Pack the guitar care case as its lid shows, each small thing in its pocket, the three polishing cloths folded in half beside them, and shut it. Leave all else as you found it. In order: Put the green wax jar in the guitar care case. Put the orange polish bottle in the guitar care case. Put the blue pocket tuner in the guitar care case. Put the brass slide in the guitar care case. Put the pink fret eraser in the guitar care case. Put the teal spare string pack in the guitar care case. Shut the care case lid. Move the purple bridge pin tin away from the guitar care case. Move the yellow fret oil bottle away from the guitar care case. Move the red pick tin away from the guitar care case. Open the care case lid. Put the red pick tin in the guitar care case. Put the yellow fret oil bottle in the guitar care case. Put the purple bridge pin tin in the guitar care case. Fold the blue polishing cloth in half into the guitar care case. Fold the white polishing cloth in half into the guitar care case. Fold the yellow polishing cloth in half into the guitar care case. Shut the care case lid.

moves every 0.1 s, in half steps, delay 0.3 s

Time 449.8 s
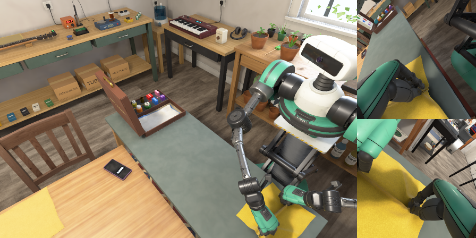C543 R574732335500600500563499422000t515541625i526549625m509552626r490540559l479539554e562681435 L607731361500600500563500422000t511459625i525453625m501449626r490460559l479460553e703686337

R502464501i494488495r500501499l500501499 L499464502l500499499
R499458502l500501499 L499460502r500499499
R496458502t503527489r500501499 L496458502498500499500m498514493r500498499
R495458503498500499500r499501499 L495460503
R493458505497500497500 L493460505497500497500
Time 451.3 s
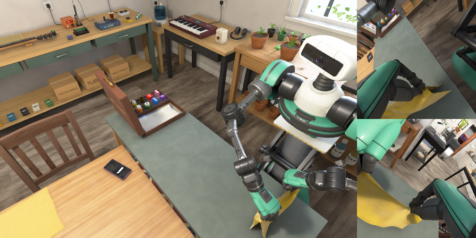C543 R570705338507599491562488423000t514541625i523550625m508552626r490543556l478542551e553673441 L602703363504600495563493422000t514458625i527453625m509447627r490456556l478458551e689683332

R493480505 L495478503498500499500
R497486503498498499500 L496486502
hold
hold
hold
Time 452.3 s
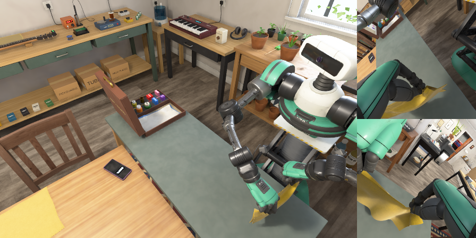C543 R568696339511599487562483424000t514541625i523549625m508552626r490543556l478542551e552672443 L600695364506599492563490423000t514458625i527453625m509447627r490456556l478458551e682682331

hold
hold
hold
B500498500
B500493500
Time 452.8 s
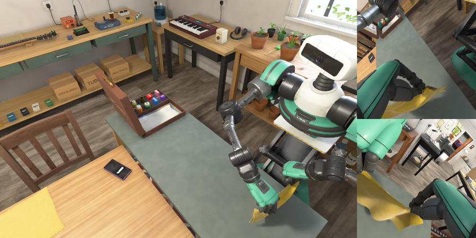C543 R568696339511599487562483424000t514541625i523549625m508552626r490543556l478542551e552672443 L600695364506599492563490423000t514458625i527453625m509447627r490456556l478458551e682682331

L500498503 B500485500
L499498504498500499500 B500477500
B500469500
B500463501
B501457501
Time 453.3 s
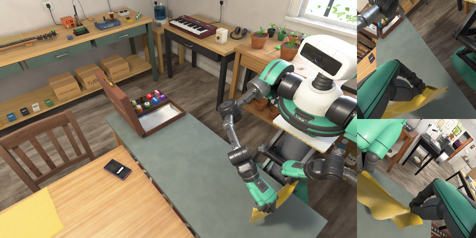C543 R566697342510599487562483424000t514541625i523549625m508552626r490543556l478542551e548672447 L598695367506600492563490423000t514458625i527453625m509447627r490456556l478458551e679682335

B501451501
B500445500
B500441501
B501437501
R499498502 B501434501
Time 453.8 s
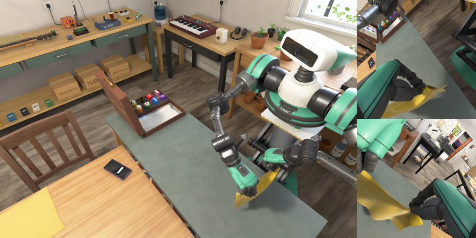C543 R552697359511599487563483424000t514541625i523549625m508552626r490543556l478542551e533672466 L584695384506599492563490423000t514458625i527453625m509447627r490456556l478458551e663682354

B500432500
B500430501
L500498503 B501429501
B501429501
B500431500
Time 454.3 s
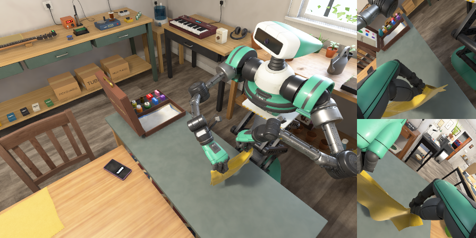C543 R529697387511599487563483424000t514541625i523549625m508552626r490543556l478542551e510672493 L561695412507599492563489423000t514458625i527453625m509447627r490456556l478458551e641682382

B500433501
B501435501
B501438501
B500443500
B500448500
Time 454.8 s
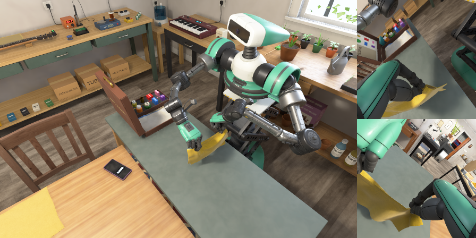C543 R508696413511599487563483424000t514541625i523549625m508552626r490543556l478542551e491672516 L540695438507599492563489423000t514458625i527453625m509447627r490456556l478458551e622682405

B501453501
R503500497500500500500 B501459501
B500466500
B500473500
R504498498 B500480500
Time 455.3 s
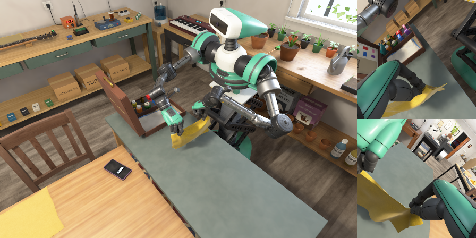C543 R487696438511599487563483424000t514541625i523549625m508552626r490543556l478542551e468672542 L519695463507599492563489423000t514458625i527453625m509447627r490456556l478458551e600682432

B500487500
hold
hold
hold
hold
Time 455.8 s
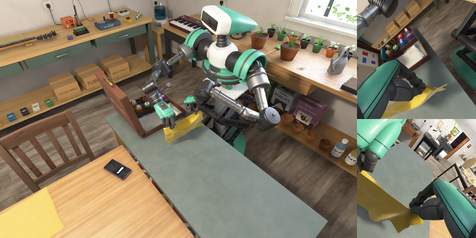C543 R480696447511598487563482424000t514541625i523549625m508552626r490543556l478542551e462672549 L512695472507599491563489423000t514458625i527453625m509447627r490456556l478458551e594682439

hold
hold
hold
hold
hold
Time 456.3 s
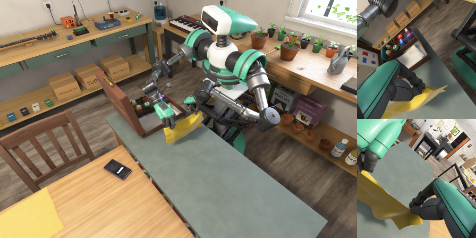C543 R480696446511598487563483424000t514541625i523549625m508552626r490543556l478542551e462672549 L512695471507599492563489423000t514458625i527453625m509447627r490456556l478458551e594682439

hold
hold
hold
hold
hold
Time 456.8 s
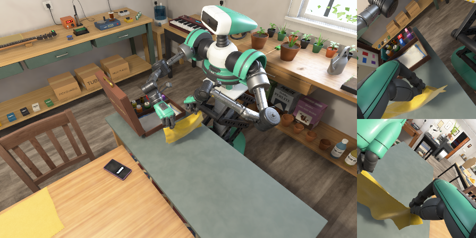C543 R480696446511599487563483424000t514541625i523549625m508552626r490543556l478542551e462672549 L512695471507599492563489423000t514458625i527453625m509447627r490456556l478458551e594682439

hold
hold
hold
hold
R496502505 L496502505
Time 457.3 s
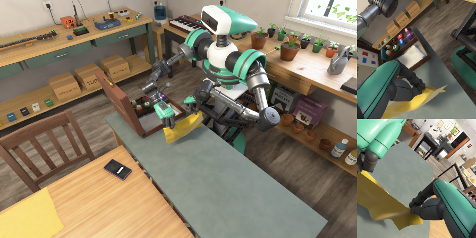C543 R480696446511599487563483424000t514541625i523549625m508552626r490543556l478542551e462672549 L512695471507599492563489423000t514458625i527453625m509447627r490456556l478458551e594682439

R490504510498500499500 L491504508
R481510518495500496500 L483510517498500499500
R474514526494500495500 L476514524497500497500
R471516530494500495500 L472516529
R469516529494500495500 L472516529497500497500
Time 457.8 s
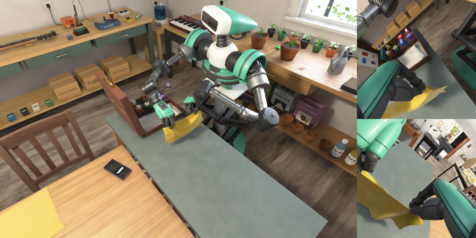C543 R479697447511598486563482424000t514541625i523549625m508552626r490543556l478542551e462673550 L511696472507599492563489423000t514458625i527453625m509447627r490456556l478458551e593682439

R470516527494502495500 L472516529
R470516527495502496500 L472516529498500499500
R472516529495500496500 L472516529498502499500
R470516527494500495500 L472516529
R470518527494500495500 L473516527496500499500
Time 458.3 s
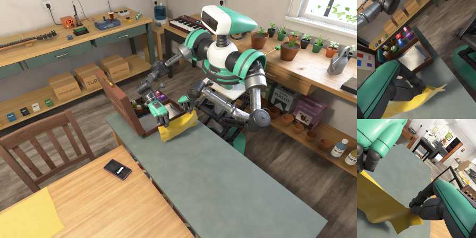C543 R472701454516597480561475425000t514541625i523549625m508552626r490543556l478542551e458679559 L504700479509599489563486424000t514458625i527452625m509447627r490456556l478458551e583685441

R472516529494500495500 L473516527
R472516529494500495500 L472516529498500499500
R472520529497500495500 L475518528498500499500
R475520528497500495500e496508527 L475520528498500499500
R476522527495500496500 L477522528498500499500
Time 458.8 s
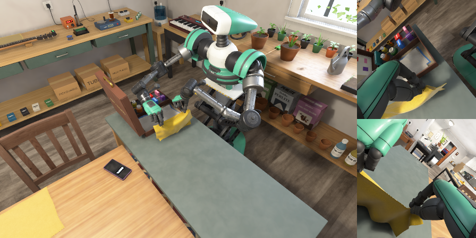C543 R463706462520595474560467427000t514541626i523549625m508552626r490543556l478542551e457685570 L495705487511599487562483423000t514458625i527452625m509447627r490456556l478458551e572688444

R476524527 L477522528498500499500
R477524528497500497500 L477522528498500499500
R476522527495500496500 L477522528497500500500
R476524527 L479524529497500500500
R477522528498500499500 L479522529498500499500
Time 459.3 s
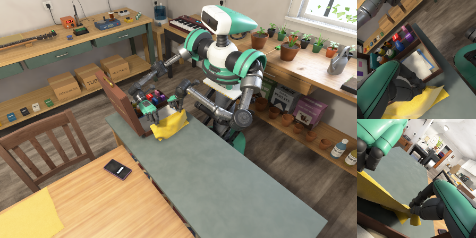C543 R457712469523593471558463428000t514541626i523549625m508552626r490543556l478542551e456689577 L488711494513598485562481424000t514458625i527452625m509447627r490456556l478458551e564690448

R477520528498500499500 L479520529
R476520530 L478518531
R476520530502500501500 L478518531498500499500
R476518530 L478518531
R476518530503498503500 L477518532
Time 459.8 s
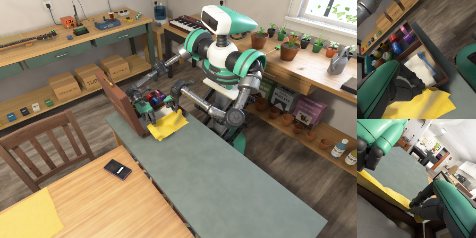C543 R450718477525592469557460429000t514541626i523549625m508552626r490543556l478542551e457691582 L482717502514598484561479424000t514458625i527452625m509446627r490456556l478458551e557692453

R476516530 L477516532
R475512528505500504500 L478514531
R475510531506500505500 L477510532502500501500
R475504531508500506500e491486518 L474506533505500504500
R475502531509500508500e489484517 L475502534505500504500
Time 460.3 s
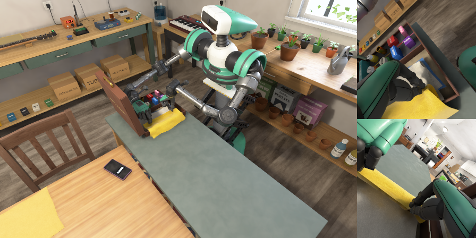C543 R444723485524593471558462428000t514541626i523549625m508552626r490543556l478542551e456692586 L476722510514597483561478424000t514458625i527452625m509446627r490456556l478458551e550693459

R473500530509500508500e490484515 L477502532505500504500
R477500528509500508500 L479500529503500505500
R480500525508500506500 L480500525503500505500
R486500517505500504500 L487498520
R492500509503500503500 L493500512
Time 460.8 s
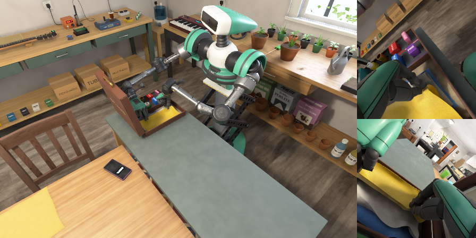C543 R438725493519595477560470426000t514541626i523549625m508552626r490543556l478542551e454689590 L469723518512598485561481423000t514458625i527452625m509446627r490456556l478458551e545693464

R495498503 L497500503502500501500
L500498500
hold
hold
R500502503 L497502503
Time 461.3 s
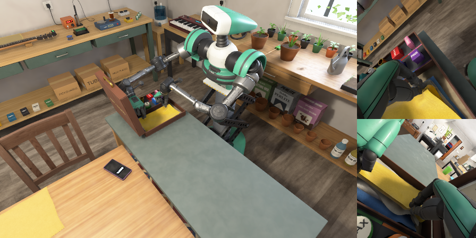C543 R434725497516597481561475424000t514541626i523549625m508552626r490543556l478542551e454687592 L466724522510599487562484423000t514458625i527452625m509447627r490456556l478458551e543694467

R498504506 L495504506
R498504506
hold
hold
hold
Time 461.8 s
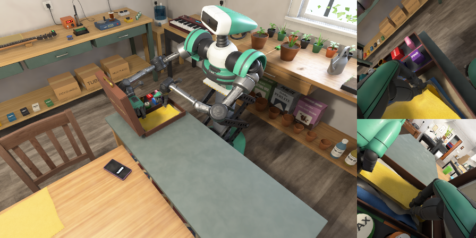C543 R434726498516597481561475424000t514541626i523549625m508552626r490543556l478542551e454687592 L465724523510599487562484423000t514458625i527452625m509447627r490456556l478458551e542694467

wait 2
R501498498 L501500498
hold
R501500498
hold
R500500500
L502498501i494510496
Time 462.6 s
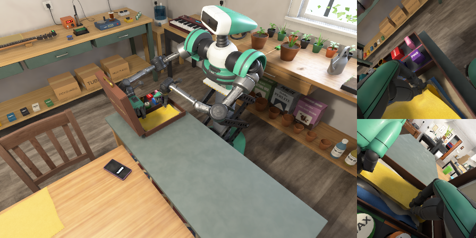C543 R434726498516597481561475424000t514541626i523549625m508552626r490543556l478542551e454687592 L465724522510599487562484423000t514458625i527452625m509447627r490456556l478458551e542694467

Rt503519492i499493497m498493495r500499502l500499501 L503496500t503483493i495505498m497510494r499501502l500501501
R501498498t502504497i501504500m499502498r500498506l501498506 L503496497t502498498i497496500m497500497r500502505l501502505
Rt501493499i500511500m499509499r500498505l501498505 Lt502509499i499488501m498493498r500504507l501502507
Rt501492499i500509500m500510500r500498507 L501498498t502511500i499488500m499492499r500502507l501501506
Rt501491500i500513500m500509501r500499505l500500502 Lt502512500i499488499m499493499
Rt500495500i500506500m500503501r500499503 Lt500505500i499495499m500497500r500499503l500500502
Rt500499500r500500502l500500502 Lt500501500i500499500r500500502
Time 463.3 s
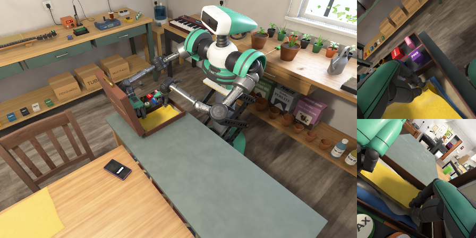C543 R434726498516597481561475424002t515538624i523554626m506557624r490541561l479539556e454687592 L465724522510599487562484423003t514461624i524445626m506443625r490460562l479461556e542694467

Rm500499500
Ri500499500l501500502
R500496500 L502496501
R500490500 L502488501
R500478500 L500478500
R502464501 L500468500
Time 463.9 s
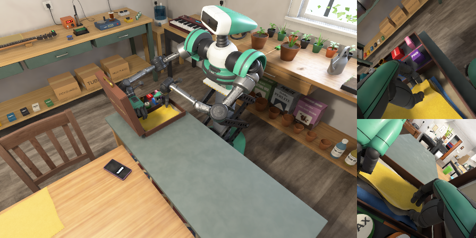C543 R434726498516597481561475424014t515532624i523562626m506562625r490540566l479539559e454687592 L465724522510599487562484423016t515469624i524438625m506438625r490460566l479461559e542694467

R502454501 L500460500
R500452500 L502458501
R500462500 L500466500
R502480501 L500482500
hold
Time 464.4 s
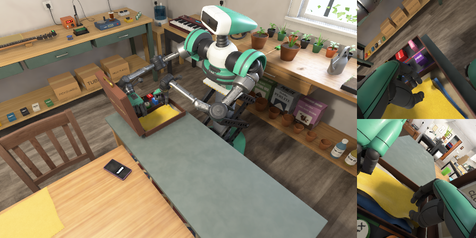C543 R434719498515597481561476424014t515532624i523561626m506562625r490540566l479539559e453685592 L465717522510599487562484423016t515469624i524438625m506438625r490460566l479461559e541691466

R500500500
hold
R500494503 L501494498500498500500t500505500i500495500m500495500
R499484507502500501500 L499482494502496501500t500508500i500492500m500492500
R497468516 L499462489503492503500
R496448530502500501500 L498436480505484504500
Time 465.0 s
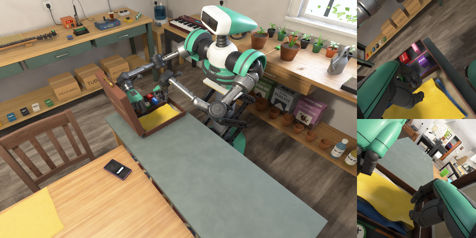C543 R434714498516597481561475424014t515532624i523561626m506562625r490540566l479539559e452684592 L465713522510599487562484423016t515469624i524438625m506438625r490460566l479461559e540689466

R494434539503500503500 L497420475506480505500
R493432543e491468531 L494416472508478506500e497466482
R491438547503500503500 L487420472509478505500
R487448551503502503500 L480428471509476505500
R483460556503504503500 L474436469511474506500
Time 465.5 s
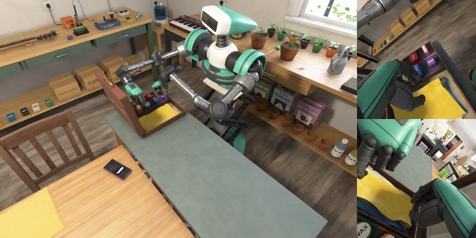C543 R433703504514597483561478424014t515532624i523561626m506562625r490540566l479539559e451680597 L465700518508599492570489430031t515476624i524430625m507430625r490460566l479461559e539686464

R480472563504506501500 L469440468512472507500
R476484571504508501500 L467444468512470507500e496474489
R474490574503508503500 L465444470512470507500e499462482
R473494576505508504500 L465444470514470508500e500462484
R473496576506508502500 L467444468514470508500
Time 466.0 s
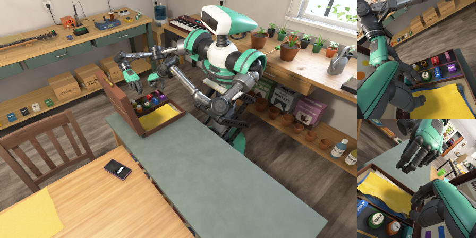C543 R428691518511598485559481422014t515532624i523561626m506562625r490540566l479539559e450674607 L459681510503600503585499448032t515477624i524430625m507430625r490460566l479461559e538679461

R473496576506508502500 L467444468514470508500
R473496576506508502500 L465444470512472507500
R474496577506508502500 L465444470512472507500
R474496577504510501500 L468446469514470508500
R474496571503508503500 L470448471511472509500
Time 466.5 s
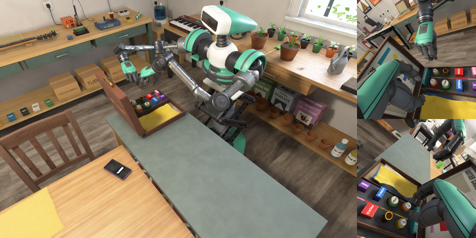C543 R421689539508599488553486417014t515532624i523561626m506562625r490540566l479539559e454670621 L449666502493599515596511474032t515477624i524430625m507430625r490460566l479461559e537670458

R477496564505508504500 L472452475509474508500
R481496552 L478462480509480505500
R487496536502504501500 L486476486506486505500
R493500518 L491486492503492503500
R498500509
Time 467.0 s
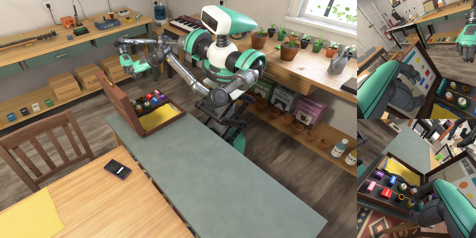C543 R413688560504600492546491412014t515532624i523561626m506562625r490540566l479539559e459664633 L440650494480595523598519503032t515477624i524430625m507430625r490460566l479461559e534662459

hold
hold
hold
B497501496
B488503482
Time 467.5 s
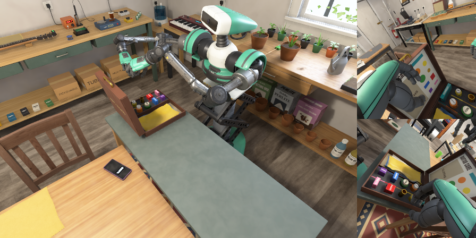C543 R412688564504600492545491411014t515532624i523561626m506562625r490540566l479539559e460663635 L438648493478594525597521508032t515477624i524430625m507430625r490460566l479461559e534661460

R503498500 B477505465
L509492508 B471507456
B472506459
B482504472
hold
hold
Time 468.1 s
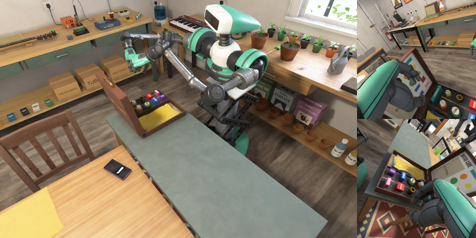C543 R422688584503600491536491407014t515532624i523561626m506562625r490540566l479539559e480663651 L441647511481594527598521498032t515477624i524430625m507430625r490460566l479461559e533661469

hold
hold
hold
hold
hold
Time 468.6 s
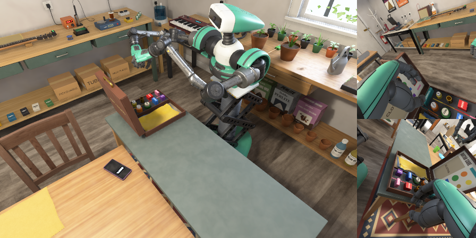C543 R424688589503600492533491406014t515532624i523561626m506562625r490540566l479539559e482663653 L441649515482594528598520495032t515477624i524430625m507430625r490460566l479461559e532661470

R497502497501500498500
hold
hold
L497492495500496503500
L487488484502490504500
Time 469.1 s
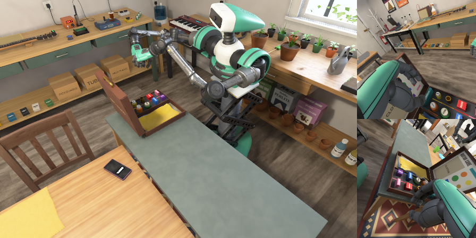C543 R425688590503600492533491406014t515532624i523561626m506562625r490540566l479539559e483663653 L442648516481594527598521495032t515477624i524430625m507430625r490460566l479461559e532661470

L474480469505482507500
L463470457505474509500
L458466453505470509500
L458466453506468512500
L458468453506470512500
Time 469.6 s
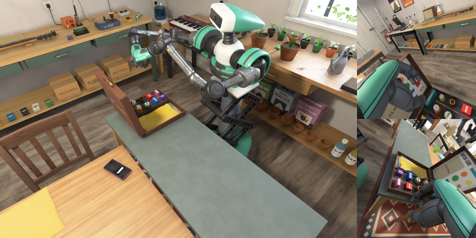C543 R425688590503600492533491406014t515532624i523561626m506562625r490540566l479539559e482663653 L437644511475593527597524505032t515477624i524430625m507430625r490460566l479461559e532659471

L456472452504470511500
L452480448504470511500
L449490446504470511500
L445502443504472508500
L444510442502474507500
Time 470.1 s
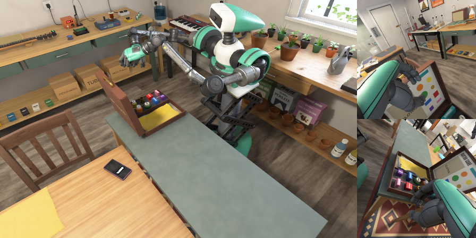C543 R425688590503600492533491406014t515532624i523561626m506562625r490540566l479539559e482663653 L425636498459588523589532533032t515477624i524430625m507430625r490460566l479461559e530653473

L447514447501476508500e492470517
L454514452501480506500e497464516
L468510464501486506500e494468513
L481506479500490503500
L493502489
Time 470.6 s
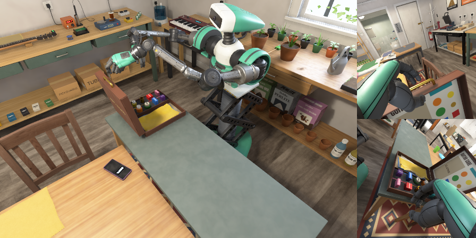C543 R425688590503600492533491406014t515532624i523561626m506562625r490540566l479539559e482663653 L410637482449585514576537554032t515477624i524430625m507430625r490460566l479461559e528646479

hold
L500500500
hold
hold
hold
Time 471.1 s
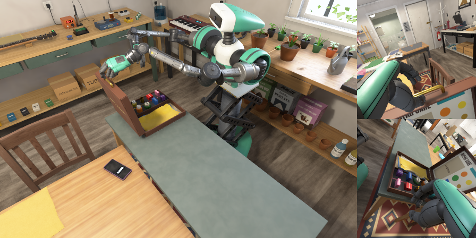C543 R425688590503600492533491406014t515532624i523561626m506562625r490540566l479539559e482663653 L406639478447584511572538558032t515477624i524430625m507430625r490460566l479461559e527643481

hold
hold
L499498502
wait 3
L501500498t500497500i500503500m500502500
L500502500i500501500m500501500
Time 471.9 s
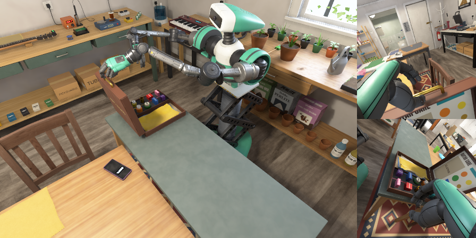C543 R425688590503600492533491406014t515532624i523561626m506562625r490540566l479539559e482663653 L406638478447584511572538558032t515477624i524430625m507430625r490460566l479461559e527643481

L497506500t501490498i499504499m500504499r500500498l500500499
L496508502t500497500i500503500m500504500r500499500l500500501e500496500
L496508502t501494499i500504499m500503499r500500499l501500500e501494498
L496508499t500503501i500500501m500500501r500500501l501500501
L494510501t500497500i500501500m500502500
L493510502t499503501i500499501m500499501
L494508501i500501500m500501500
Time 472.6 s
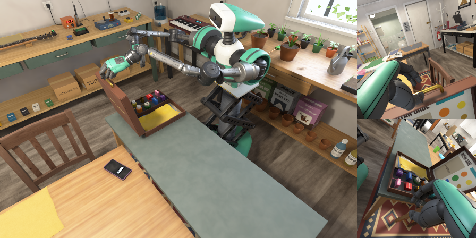C543 R425688590503600492533491406014t515532624i523561626m506562625r490540566l479539559e482663653 L405640479447584511572538558019t516469623i524435625m506434624r490460565l479461559e527643482

L496508502
L496510502t500501500e503498500
L494510501e502496501
L496508499e500498503
L494508501499500502500e497498503
